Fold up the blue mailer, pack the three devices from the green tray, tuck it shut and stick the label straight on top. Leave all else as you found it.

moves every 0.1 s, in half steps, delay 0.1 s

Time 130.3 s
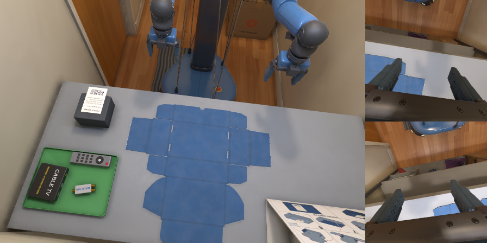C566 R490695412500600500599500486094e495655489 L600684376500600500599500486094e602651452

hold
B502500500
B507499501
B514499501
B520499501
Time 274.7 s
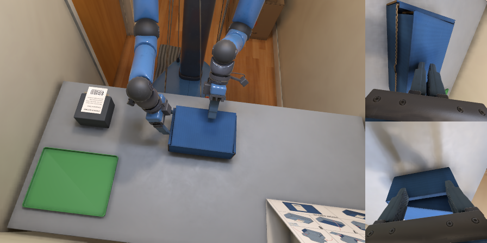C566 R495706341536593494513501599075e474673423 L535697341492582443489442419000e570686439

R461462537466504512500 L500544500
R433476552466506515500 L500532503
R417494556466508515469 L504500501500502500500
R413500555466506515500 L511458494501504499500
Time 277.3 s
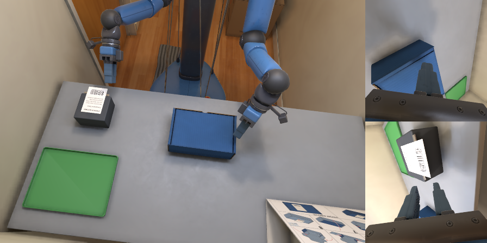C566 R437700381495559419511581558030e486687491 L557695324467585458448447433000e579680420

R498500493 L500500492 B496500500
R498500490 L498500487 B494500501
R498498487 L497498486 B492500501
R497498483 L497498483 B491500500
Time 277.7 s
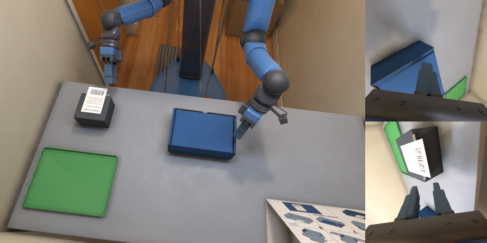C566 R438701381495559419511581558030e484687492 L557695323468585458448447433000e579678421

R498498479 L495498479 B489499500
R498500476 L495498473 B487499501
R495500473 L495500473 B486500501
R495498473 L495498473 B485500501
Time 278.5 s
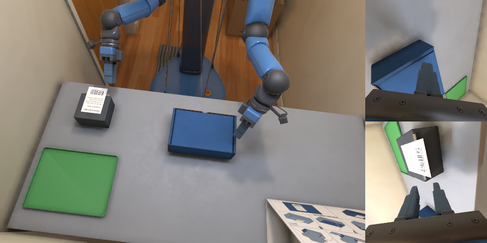C566 R437700381495559419511581558030e478689495 L557695323467585459448447433000e580672423

R497500475 L495498473 B487499501
R497500477500502500500 L497498475 B488499501
R497500480 L495500479 B489500500
R498498484 L497500483 B491500500
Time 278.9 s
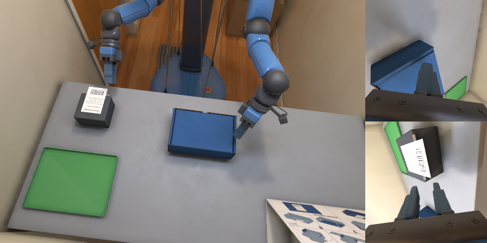C566 R437700381495559419511581558030e476689496 L556695323467585458448447433000e580669424

R498500487 L500500486 B493500501
R498500490 L501500490 B495500501
R500500494 L500500494
hold
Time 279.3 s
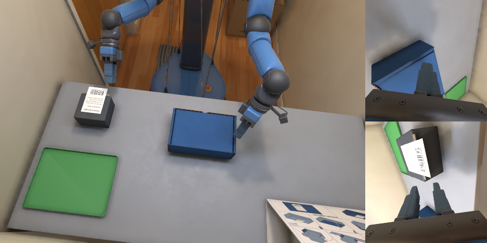C566 R438700381495559419511581558030e476689496 L557695324467585458448447433000e580667425

hold
hold
hold
hold
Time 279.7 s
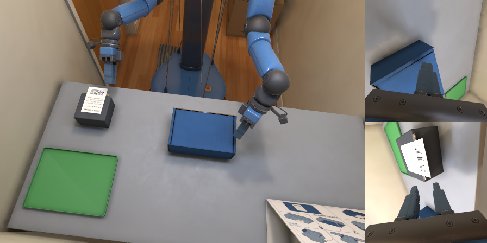C566 R438701381495559419511581558030e476689496 L557695323468585458448447433000e580667425

R478504509489502503500
R455512518478502509500
R448516519473502510500
R451516516475502509500
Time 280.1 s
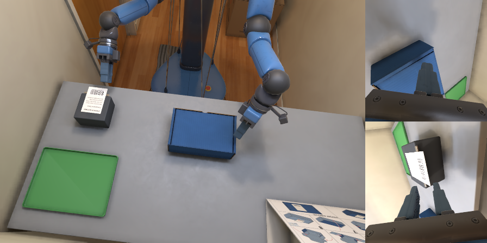C566 R430703383491547412507588546030e479689500 L557695323468585458448447433000e580667425

R465518508473502507500
R482520499473502505500
R491514497
R499504499496500501500
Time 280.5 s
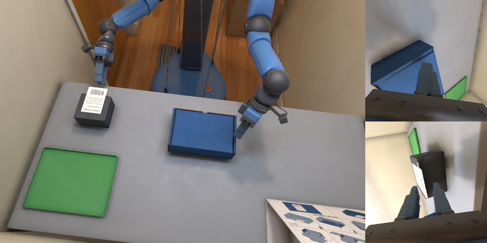C566 R425706384489531406504595531030e481689502 L557695323468585458448447433000e580667425

hold
hold
R498500487
R497500472
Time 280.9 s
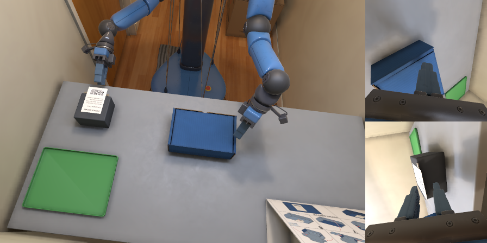C566 R424707382489531406504595531030e480689502 L557695323468585458448447433000e580667425

R497502463500502500500
R497502466
R497500480
hold
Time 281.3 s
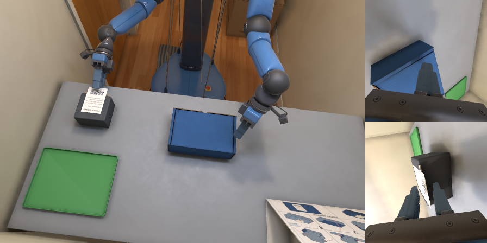C566 R424707376488531406504595531030e477689497 L557695323468585458448447433000e580667425

R501498501
R501498501500500500470
hold
hold
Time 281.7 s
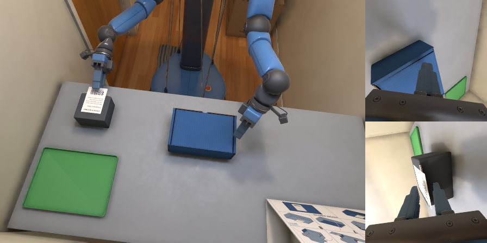C566 R424707376488531406504595531030e477689497 L557695323468585458448447433000e580667425

hold
hold
hold
hold
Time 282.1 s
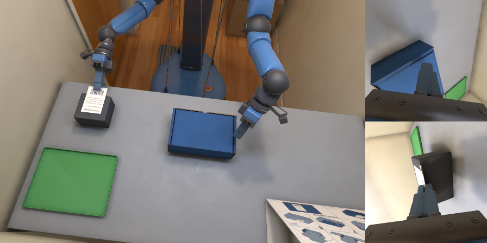C566 R424705376488530405504596529001e476689497 L557695323468585458448447433000e580667425

hold
hold
hold
hold
R500500506
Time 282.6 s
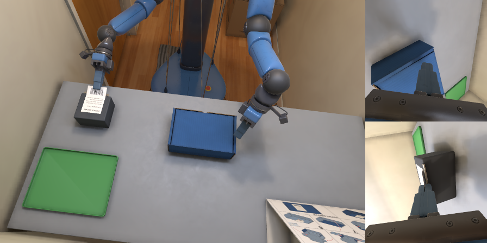C566 R424705376488529405504596528001e477689497 L557695323467585458448447433000e580667425

R500486511
R502468518
R502454521
R505444518
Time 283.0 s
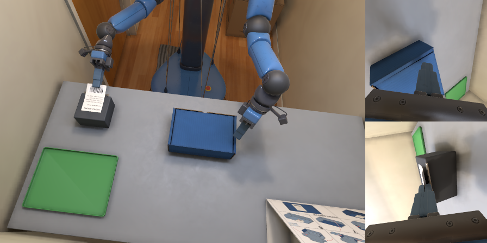C566 R424699379488531406504595530000e478689499 L557695323468585458448447433000e580667424

R503440511
R500462506
hold
R499498499
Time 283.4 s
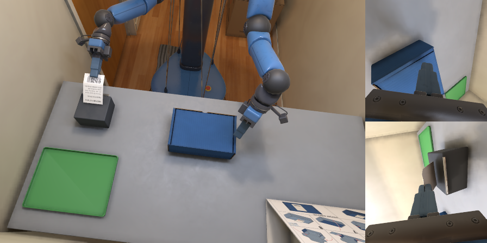C566 R424691381488531406504595531000e478689499 L557695323468585458448447433000e580667425

hold
R507498498
R542498485497500500500
R579496470496500501500
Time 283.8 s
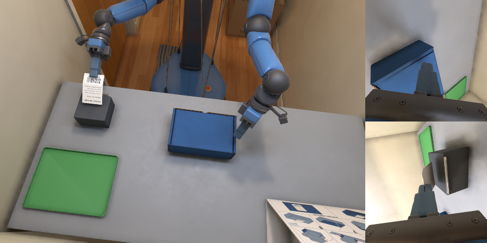C566 R428691379488530405504595530000e478689500 L557695323468585458448447433000e580667425

R594494466493500502500
R594494466493500502500
R594494466494500500500
R594494466494500500500
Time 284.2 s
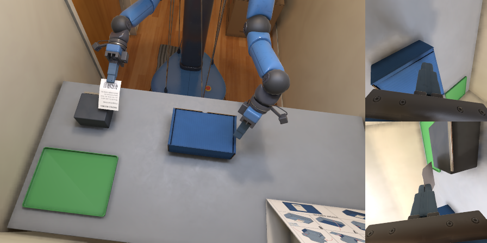C566 R446690372487526404503596526000e478689503 L557695323468585458448447433000e580667425

R594492466494498500500
R594492466494498500500
R593494465494500500500
R594496463494500500500
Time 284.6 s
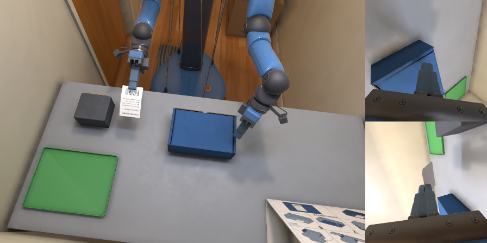C566 R470688363487522403503598521000e476689499 L557695323468585458448447433000e580667425

R596496465494500500500
R594494466494500500500
R593496467494500500500
R593498467494500500500
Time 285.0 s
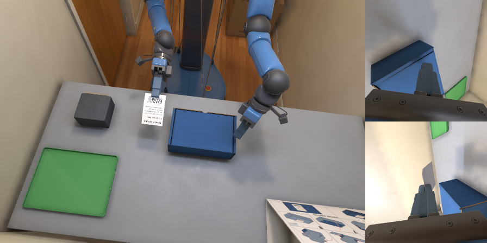C566 R488687356487518402502598517000e478689488 L557695323468585458448447433000e580667425

R594502466494500500500
R594506466494500500500
R594510469494498500500
R594514469494498500500
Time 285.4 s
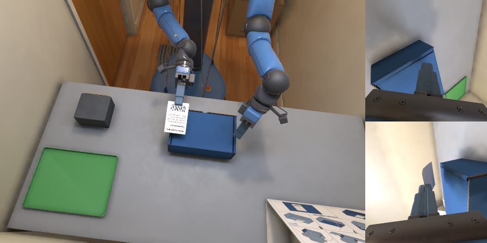C566 R509688348486513402502599513000e485686477 L557695323468585458448447433000e580667425

R594514469494500500500
R587512470496500501500
R553506482
hold
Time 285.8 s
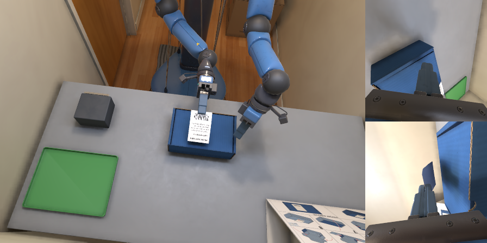C566 R530691341486509401501600509000e495682466 L557695323468585458448447433000e580667425

R500500503
hold
hold
hold
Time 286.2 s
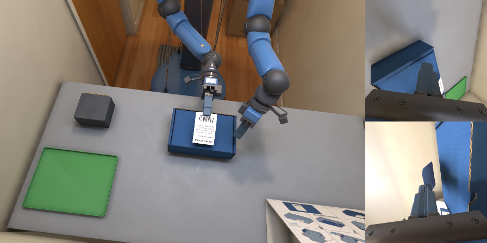C566 R529691341486509401501600509000e495682466 L557695323468585458448447433000e580667425

R500520503 L463502498
R500536506 L424504496
R499536507 L411506494
R499526507 L411504494
